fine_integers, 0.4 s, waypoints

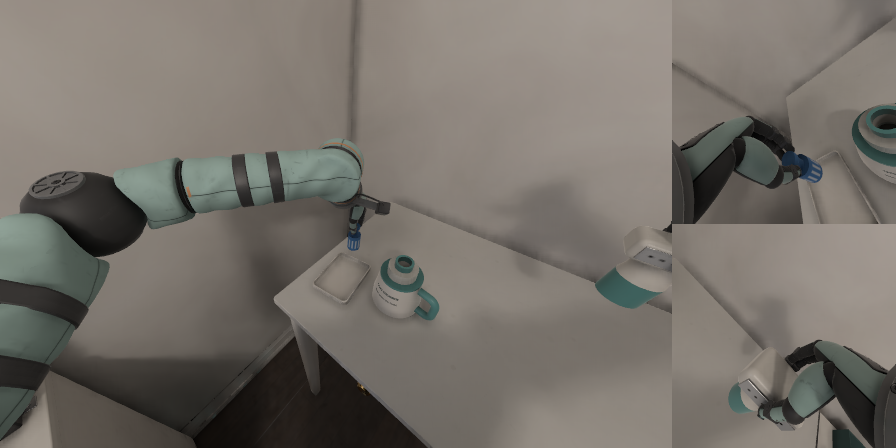R 416 -469 300, 0 0 -100, 76 -65 0, 51, tips 13 8 104, 18 71 105, 3 71 105. L 597 -46 201, 0 0 -100, -95 32 0, 15, tips 13 -26 104, 20 -54 105, 5 -54 105. Base. Head 0 26. Camera 201 -2 521, 78 0 -62, 0 -100 0
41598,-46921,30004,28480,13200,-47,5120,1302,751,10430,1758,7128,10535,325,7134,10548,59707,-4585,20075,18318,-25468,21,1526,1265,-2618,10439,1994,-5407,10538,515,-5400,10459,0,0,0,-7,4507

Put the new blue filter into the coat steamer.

41593,-46938,30028,28481,13201,-44,3629,1749,5359,8722,1766,4095,9828,284,5433,10217,56286,-12335,22851,16981,-26423,-11,62,1347,-3611,10159,1906,-4864,10311,508,-4967,10284,3,19,5,-4,4508
